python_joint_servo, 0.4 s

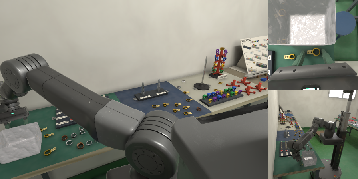R joints -48 81 24 13 93 36, 532 500 824, -36 -7 -93, -19 98 0, 58. Torso joints 485. Base. Camera -197 123 1358, 85 -24 -47, -28 -96 -3
arm.servo_j([-0.837, 1.407, 0.411, 0.219, 1.622, 0.629])
arm.gripper.move(0.058)
torso.move(0.485)
base.move(0.000, 0.000, 0.000)

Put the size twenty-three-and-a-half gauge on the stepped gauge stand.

arm.servo_j([-0.837, 1.417, 0.411, 0.218, 1.609, 0.626])
